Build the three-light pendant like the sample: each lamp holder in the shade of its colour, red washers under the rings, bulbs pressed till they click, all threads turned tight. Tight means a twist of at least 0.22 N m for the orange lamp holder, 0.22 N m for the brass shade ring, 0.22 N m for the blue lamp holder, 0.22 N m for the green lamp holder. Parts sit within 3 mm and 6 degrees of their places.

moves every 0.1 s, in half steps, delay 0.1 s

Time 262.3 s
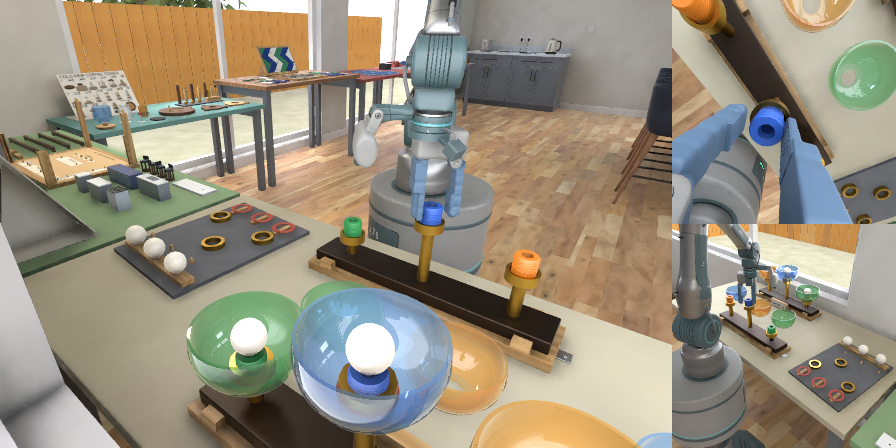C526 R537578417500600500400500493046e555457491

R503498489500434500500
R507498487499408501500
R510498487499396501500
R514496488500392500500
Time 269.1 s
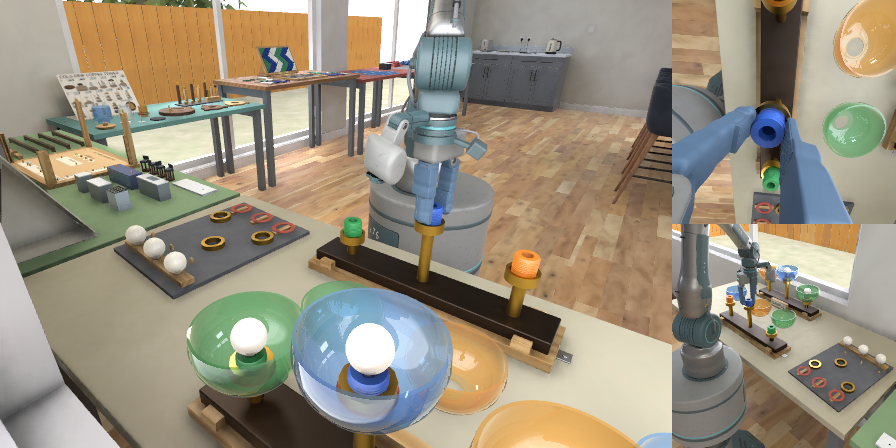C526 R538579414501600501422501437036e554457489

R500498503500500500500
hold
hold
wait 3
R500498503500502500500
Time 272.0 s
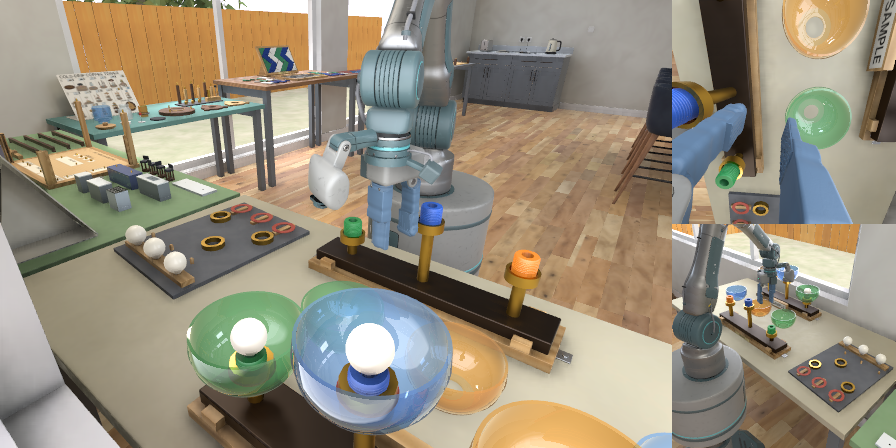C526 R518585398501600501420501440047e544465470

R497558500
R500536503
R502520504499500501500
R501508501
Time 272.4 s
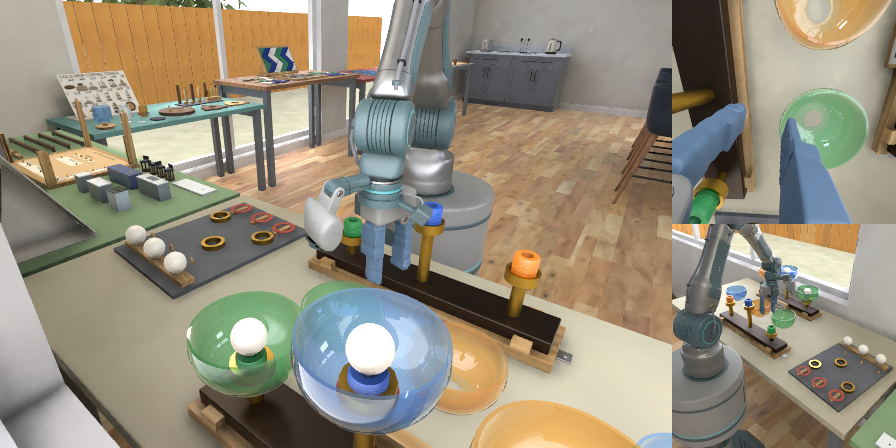C526 R516599397501600500420501440047e541470463

R501502501
R501500501
R500500503
hold
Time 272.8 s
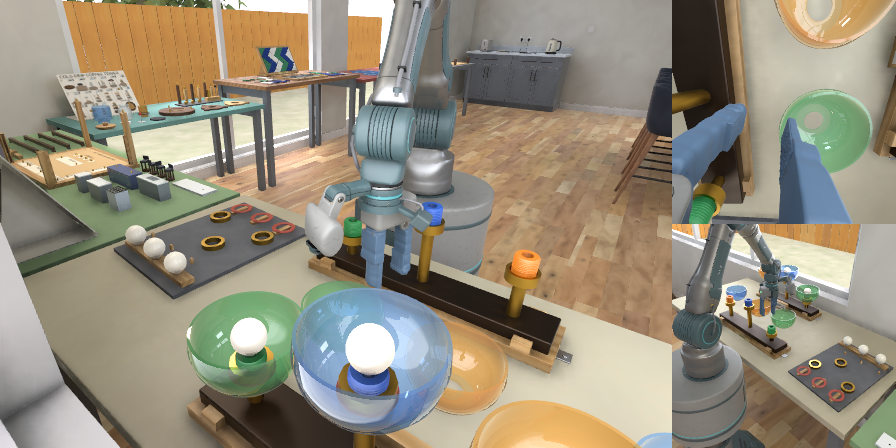C526 R516601397500600500420500440047e541470462

hold
hold
R493516504500500500478
R485534505
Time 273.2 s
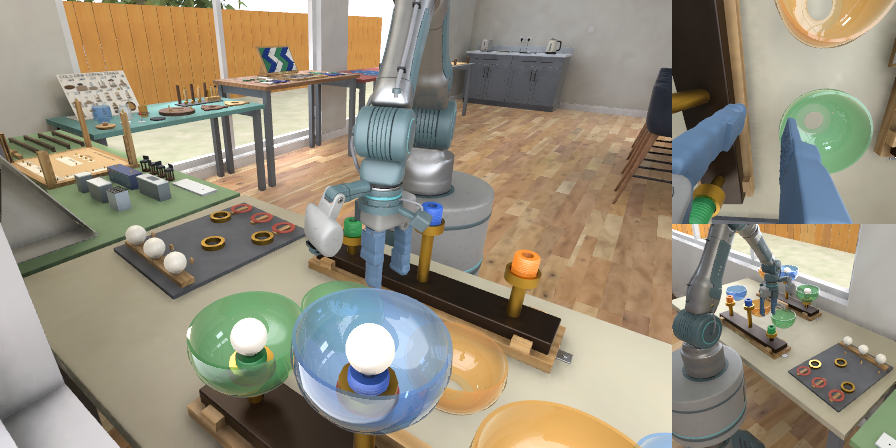C526 R516601397500600500420500440047e540471462

R487544505
R497540503
R504530504
R504518504
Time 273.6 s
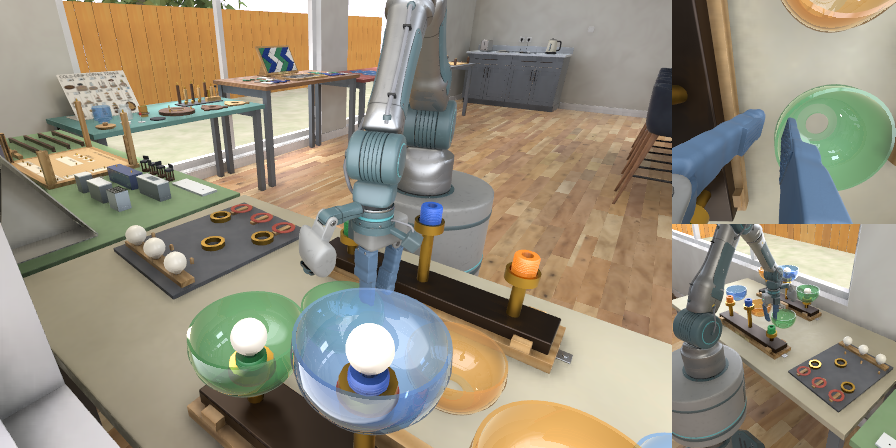C526 R514611397500600500420500440025e537474457

R503510506
R503504503
hold
hold
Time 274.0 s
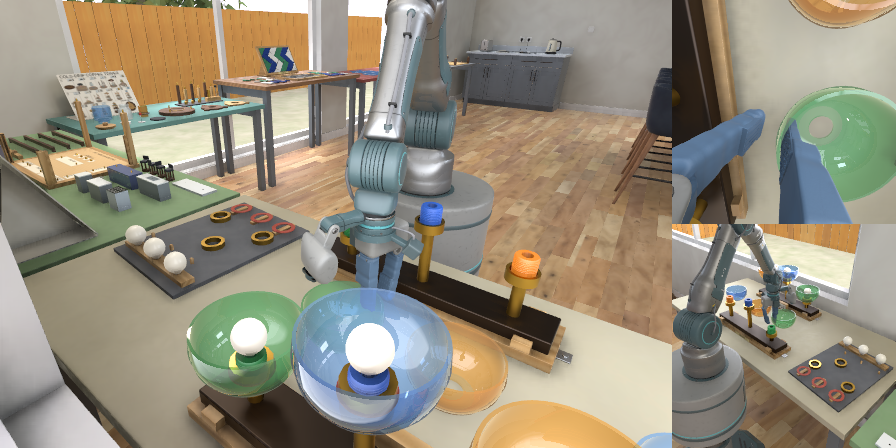C526 R515613398500600500420500440025e537476455

hold
R500496503500500500475
hold
hold
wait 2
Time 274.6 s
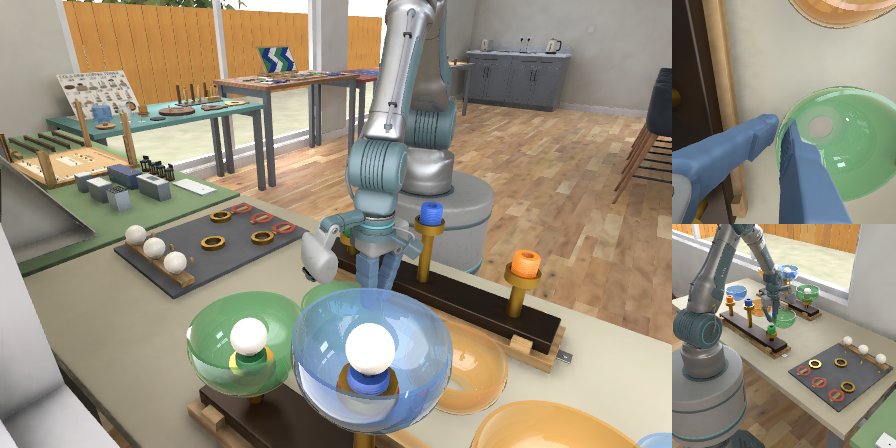C526 R515613398500600500420500440006e537476455

hold
R502490504
R502472504
R503448517
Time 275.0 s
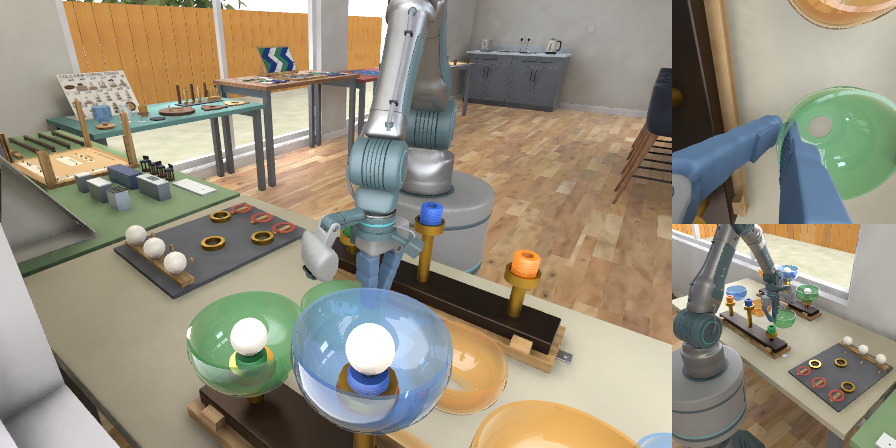C526 R515612398500600501420500440005e537475456

R505432541499500501500
R507424562
R510428576499500501500
R510434582
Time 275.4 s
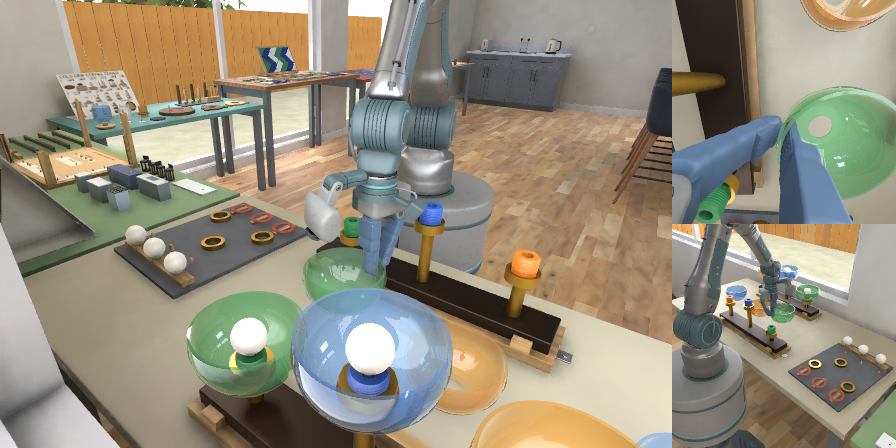C526 R516598407500600499420500440005e541467468

R510440585500500503500
R512442586
R512444589
R510446590499500501500
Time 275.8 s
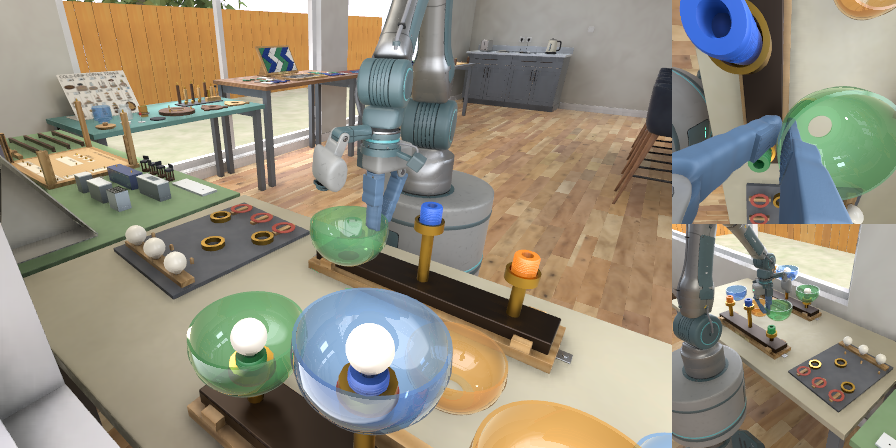C526 R518585425499600499420498441005e548458488

R510446590
R512454589
R512466586501500501500
R508486569
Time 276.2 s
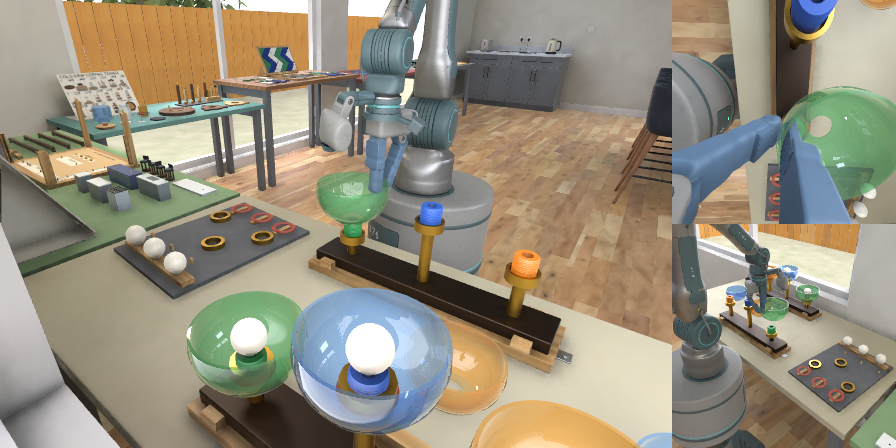C526 R520575444499600497420497441005e558454510

R505508544
R502522521501500501500
R502520507
R502512504
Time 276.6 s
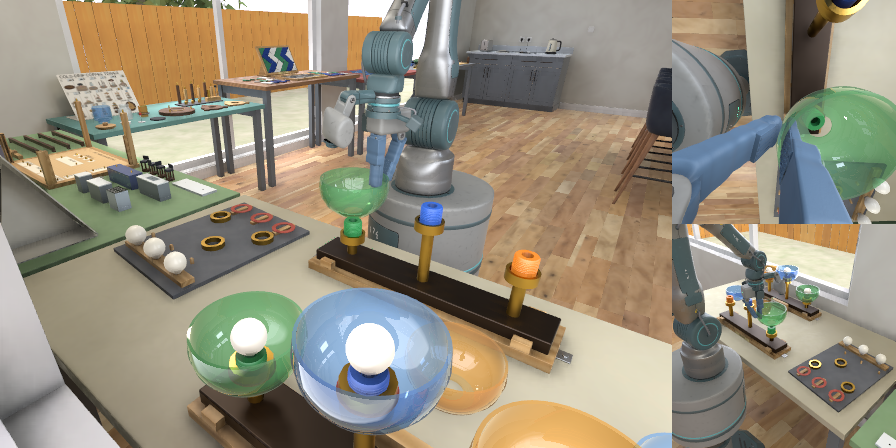C526 R521578452498600498420498441005e562454517

R501504501
R501500501
R501500501
hold
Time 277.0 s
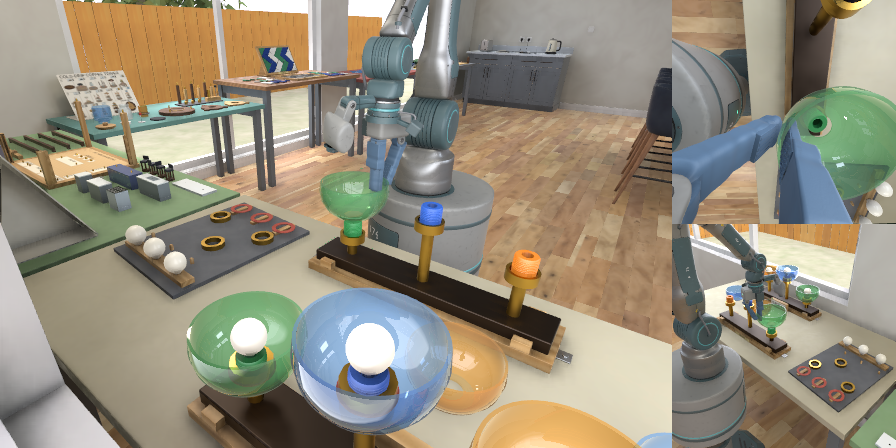C526 R521579453498600498420497441005e561454516

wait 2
R501498501
R501502501
R501506501499500501500
R501508501
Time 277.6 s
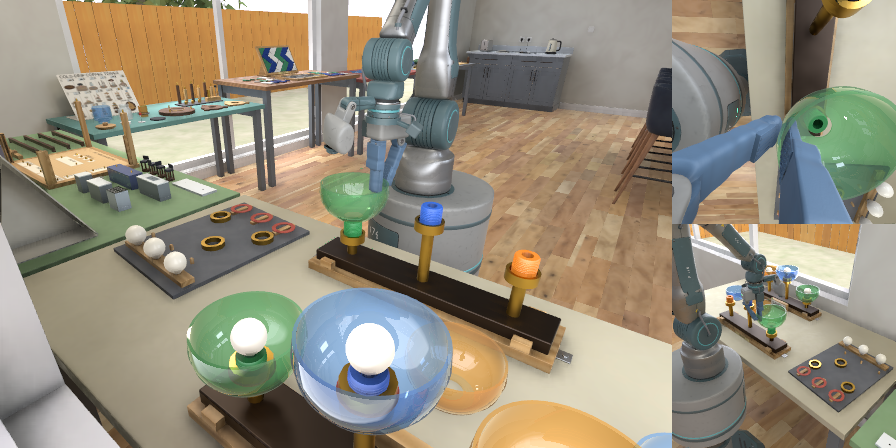C526 R521580453498600498420497441005e561454515

R501508501
R500508503
R500508503
R501508501
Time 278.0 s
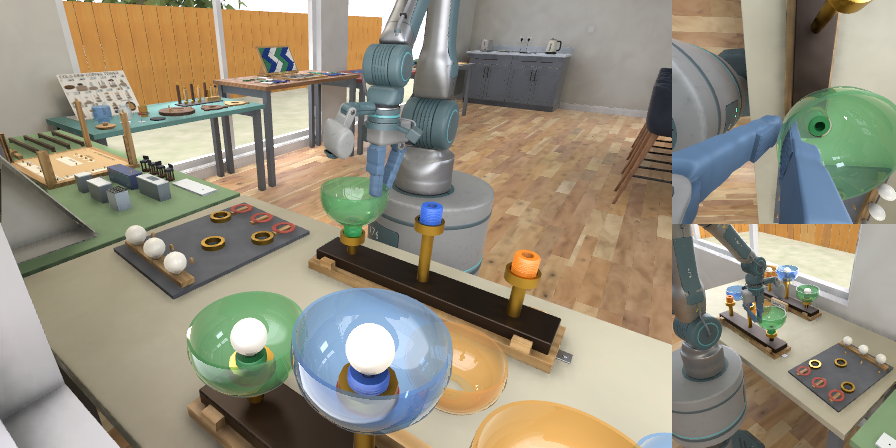C526 R521583453498600498420497441005e560454514

R501508501
R501508501
R501508501
R501508501
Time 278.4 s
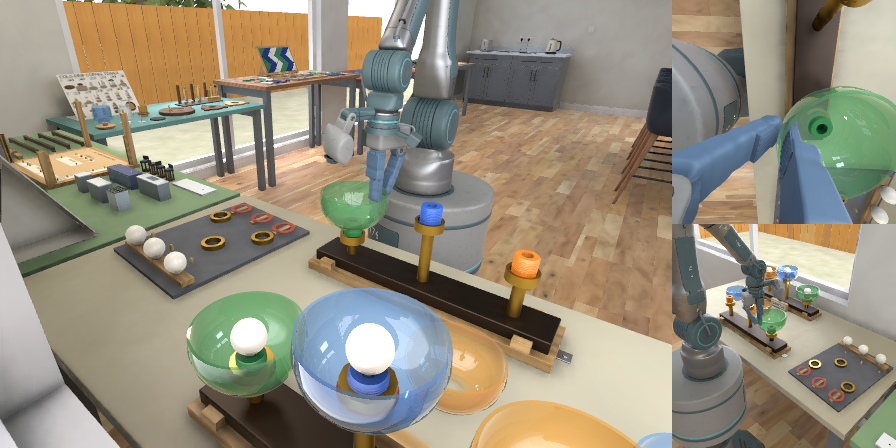C526 R521585453498600498420497441005e558454512

R501508501
R500508503
R500508503
R501508501
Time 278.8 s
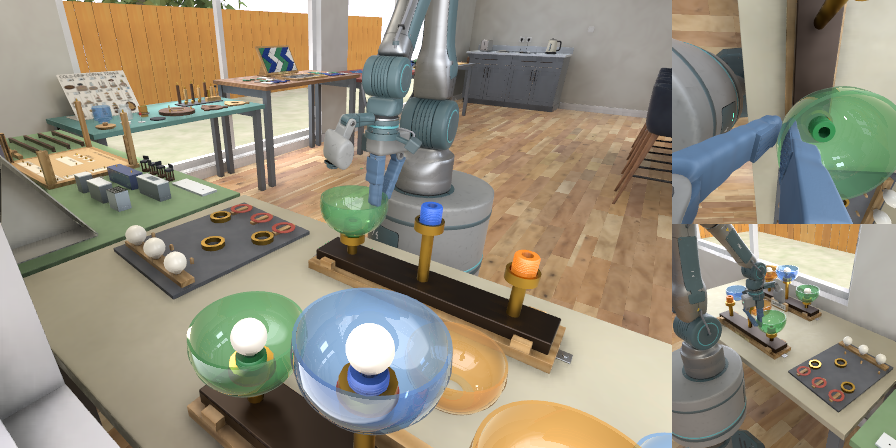C526 R521588453498600498420497441005e557454510

R501508501
R500506500
R500504500
R503496503
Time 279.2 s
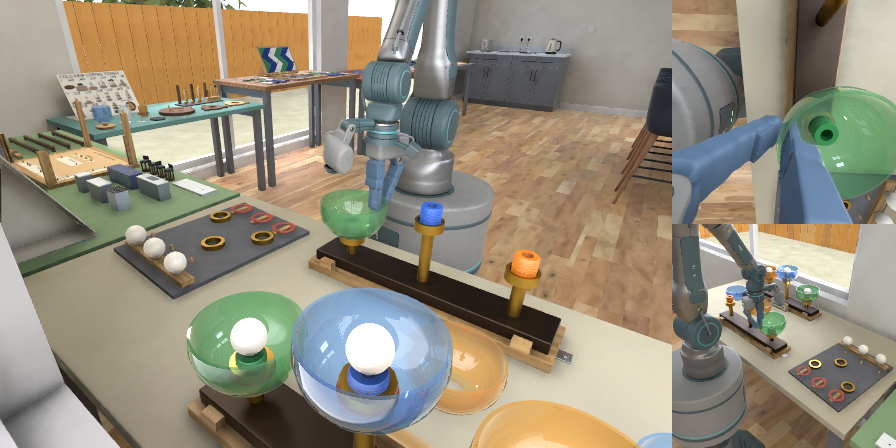C526 R521590453498600498420497441005e556454508

hold
hold
hold
hold
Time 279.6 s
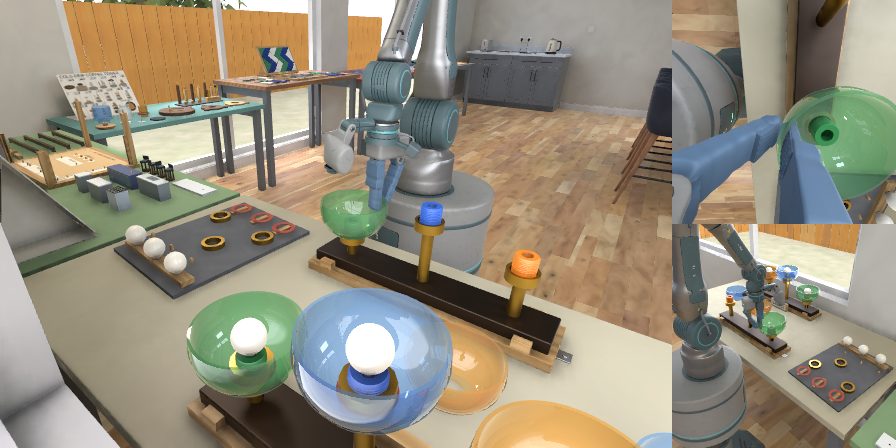C526 R521590453498600498420497441005e556454508

hold
R500498500500500500540
R500498500500500500540
R500498500499500501540
R500498503499500501540
R502498504500500500521
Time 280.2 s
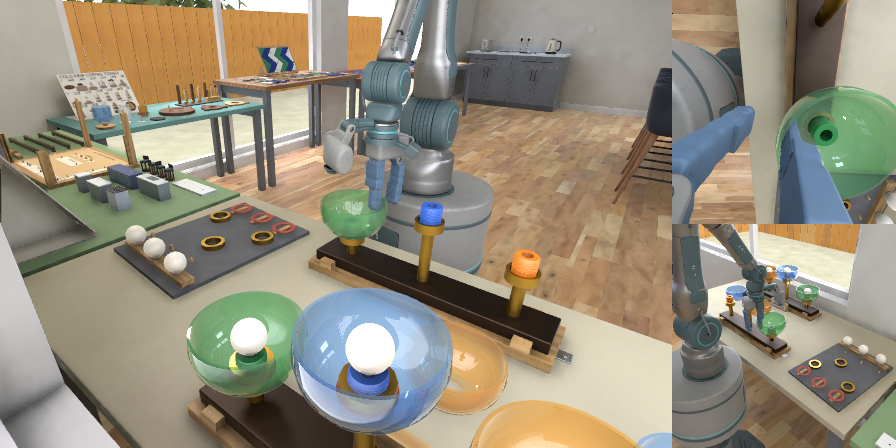C526 R521590452498600498420497441047e556454508

hold
R500492500
R497476497
R496456499500502500500
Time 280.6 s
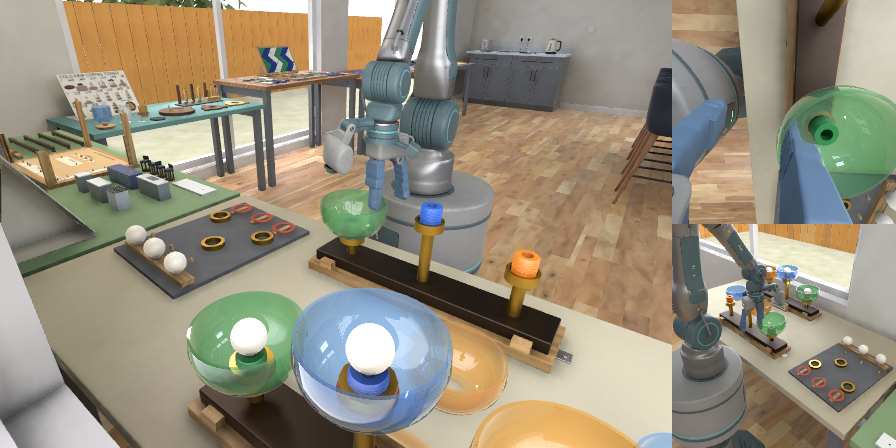C526 R521589453498600498420497441068e556454508

R497432503500504500500
R489424509499510501500
R471442522499518501500
R447470535501526501500
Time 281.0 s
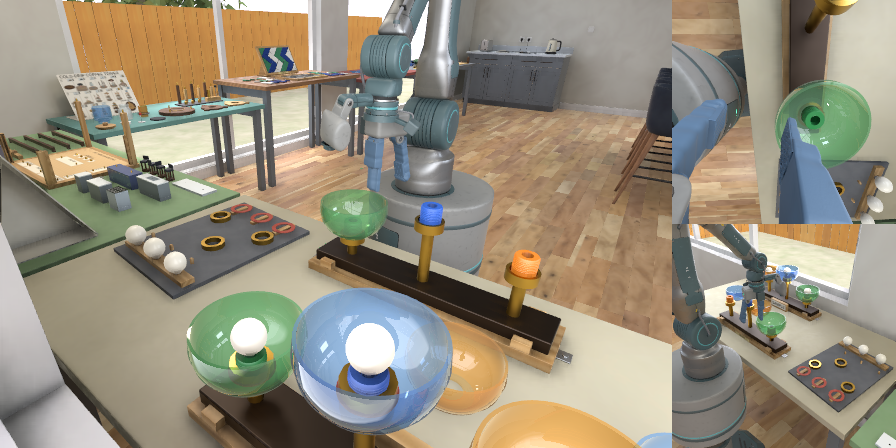C526 R520577453497600498417496444068e562454518

R426502545501536501500
R415524551500542503500
R413538556499548504500
R416546555500550506500
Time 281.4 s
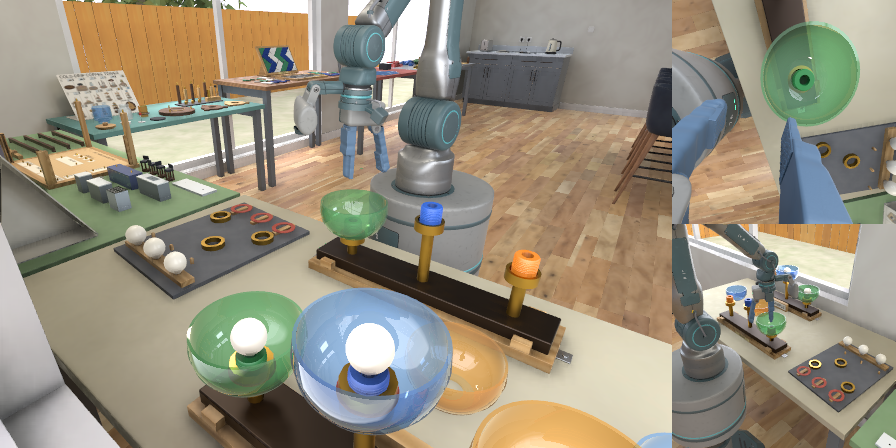C526 R505576461496600498406496466068e562454516

R418550554502552504500
R419550553502554504500
R422552553503554506500
R422552553503552506500
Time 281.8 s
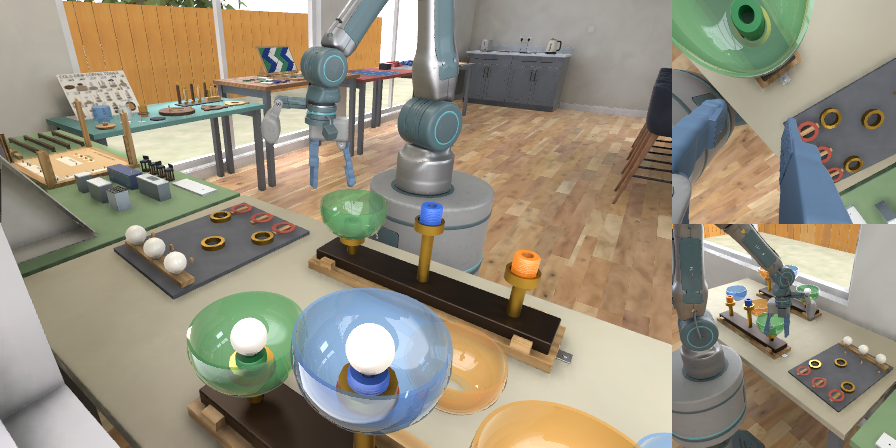C526 R487586472494600499400494504068e549455508

R420554551503550506500
R423558551502548504500
R429564548502544504500
R439564541503538506500
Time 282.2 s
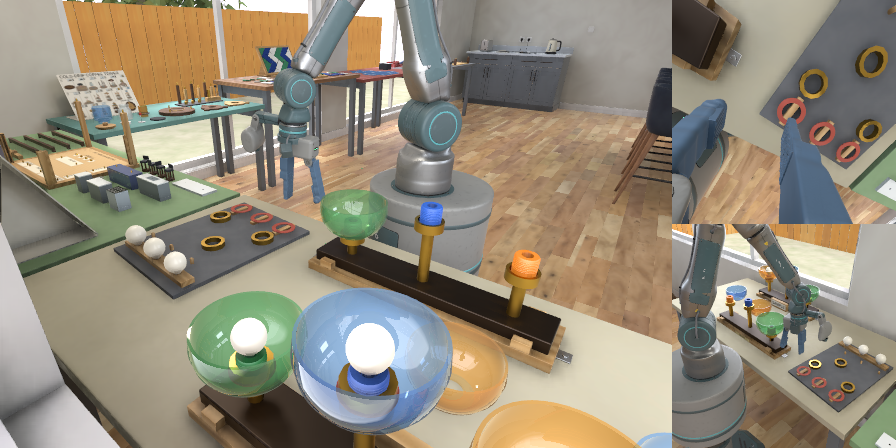C526 R470598483493600503409492541068e530459502

R458558529502528504500
R476548516500516503500
R492534509501508501500
R499520501
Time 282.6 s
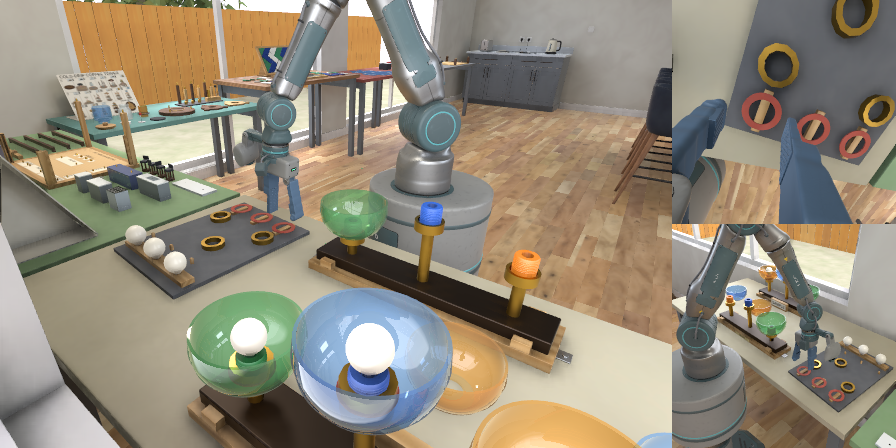C526 R460611489492600505420491559068e514466500

R501510499
R503504500
R503502500
hold
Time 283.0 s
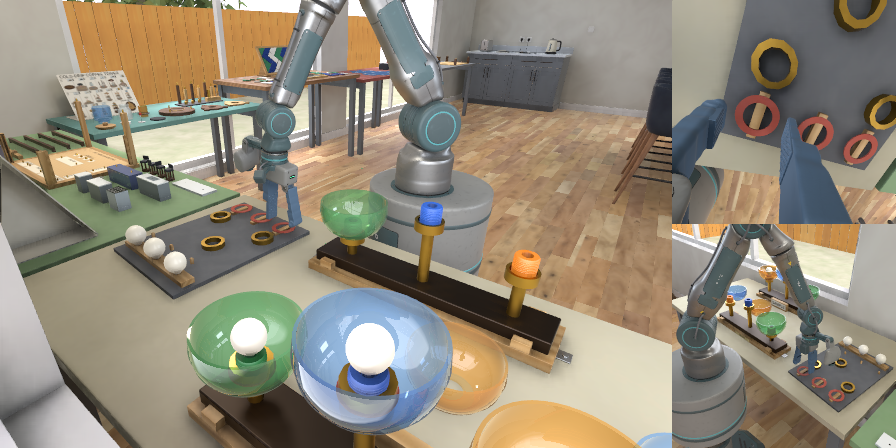C526 R459614490492599506421490560068e511467500

hold
R501498501
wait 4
R503498497
hold
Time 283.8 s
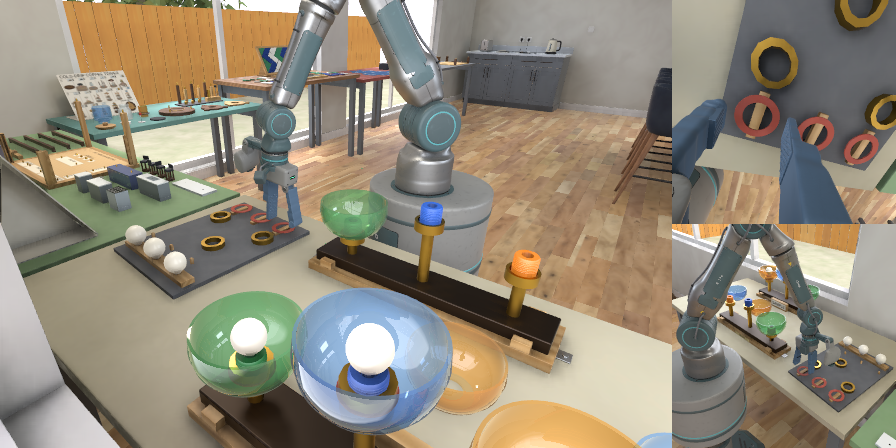C526 R459614490492599506421490560068e511468499

hold
hold
R503512500
R504524498
R503524497
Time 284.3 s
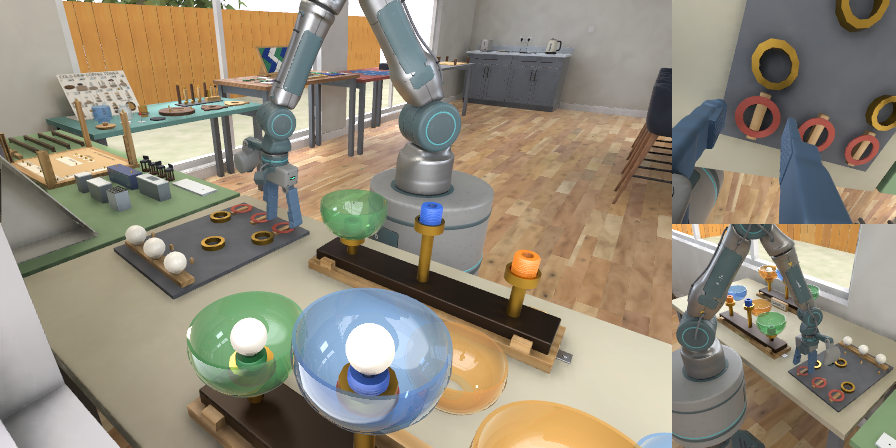C526 R460615489492599506421490560068e510468499

R504514498
R504506498
R504502498
hold
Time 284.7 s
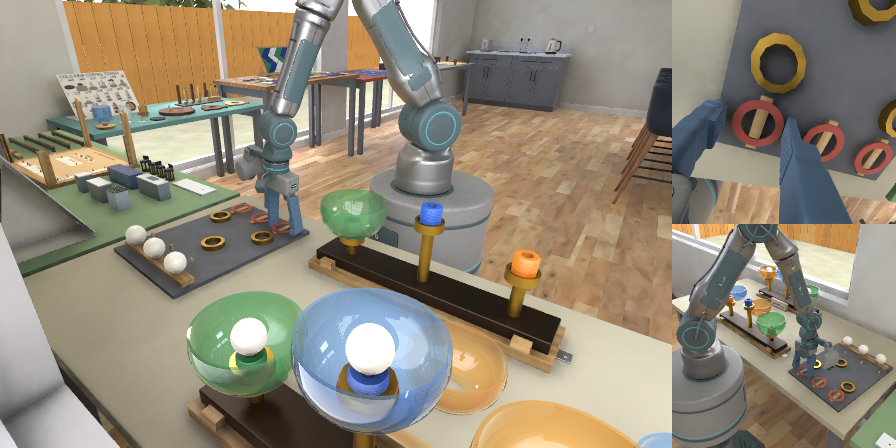C526 R460619489492599506421490560068e507470498

hold
hold
R503498500500500500487
hold
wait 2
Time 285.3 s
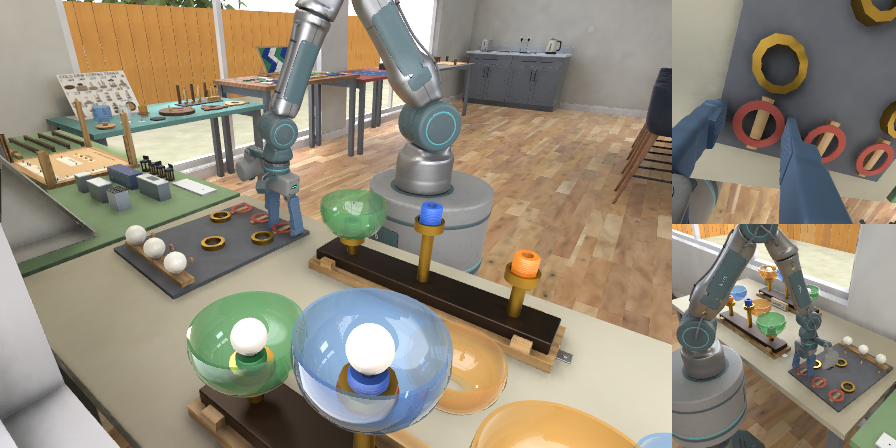C526 R460620489492599506421490560067e507470498

hold
hold
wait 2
R501478499
R503454500500498500500
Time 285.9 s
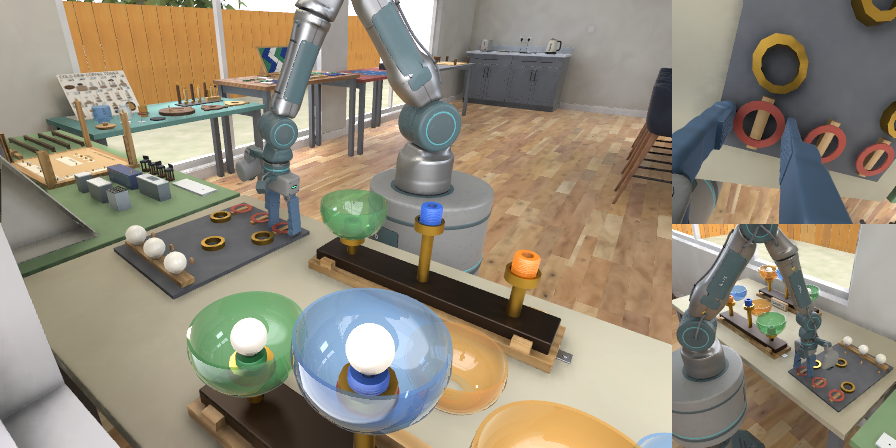C526 R460619489492599506421490560058e507470498

R507426496500492503500
R513408490500488500500
R522400480500486500500
R529404470500484500500
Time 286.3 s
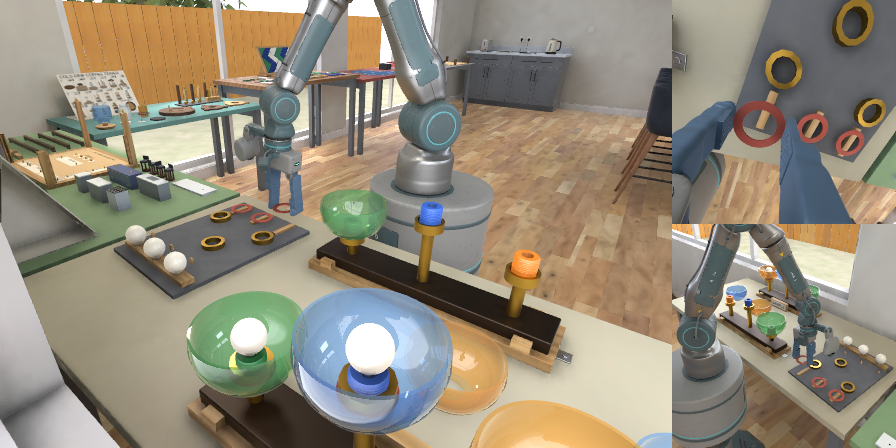C526 R462603487491599506417489555058e520463501

R542412457501482499500
R551422444500480497500
R559436435499480499500
R566450431499480499500
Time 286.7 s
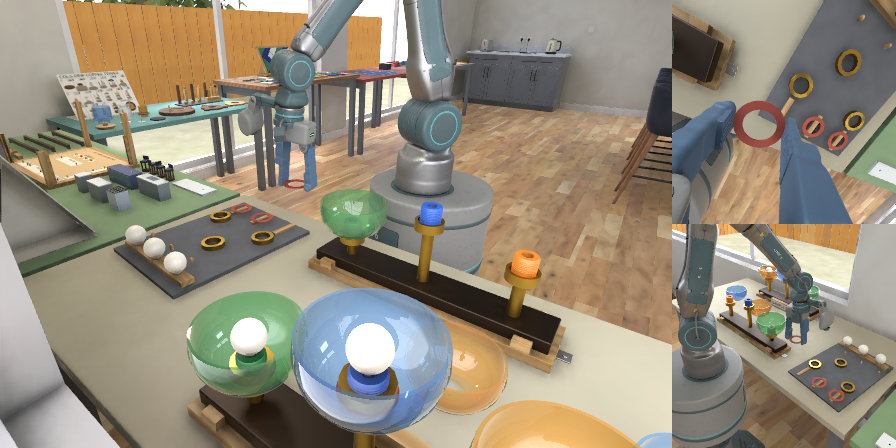C526 R471585477490599505410489543058e539457504

R571462426499478499500
R572470422499478499500
R573476421499480499500
R572480422499482499500
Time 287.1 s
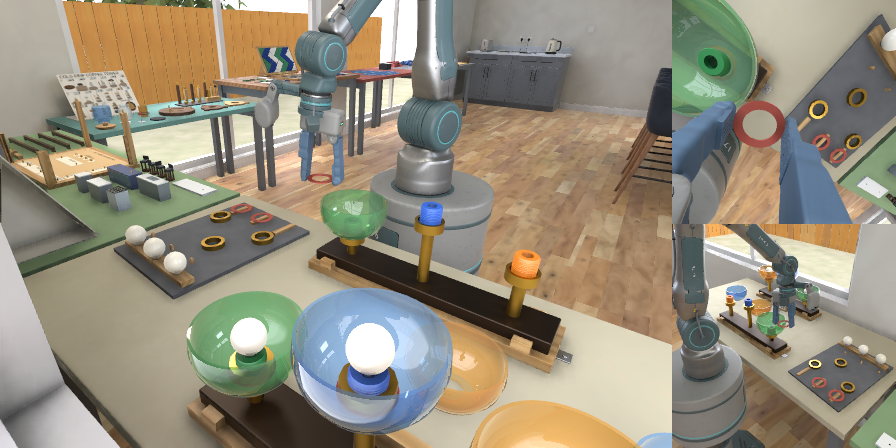C526 R486577461489599503405488528058e550455507

R569490425499486499500
R564504431497488497500
R544530454498492496500
R521550478500496497500
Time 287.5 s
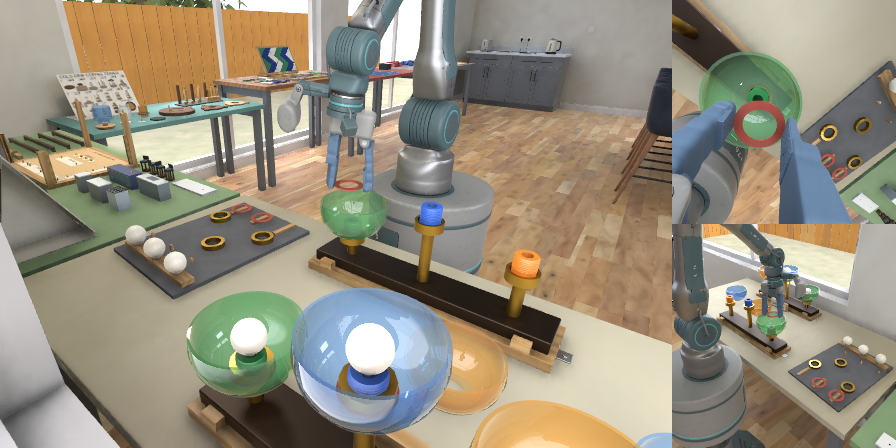C526 R500576446489599502402488518058e553455506

R507562493499498499500
R501558499
R501542501
R501524501
